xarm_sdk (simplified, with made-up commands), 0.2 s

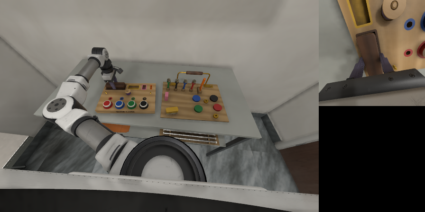R 762 353 59, 0 0 -100, -100 -6 0, 43. Base. Head 4 56. Camera 241 5 596, 56 4 -83, 7 -100 0
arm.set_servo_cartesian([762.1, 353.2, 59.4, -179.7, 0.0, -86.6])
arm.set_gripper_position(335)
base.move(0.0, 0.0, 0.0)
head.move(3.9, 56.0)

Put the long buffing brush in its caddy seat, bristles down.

arm.set_servo_cartesian([762.1, 353.2, 54.1, -179.7, 0.0, -86.6])
arm.set_gripper_position(293)
base.move(-0.1, 0.0, 0.0)
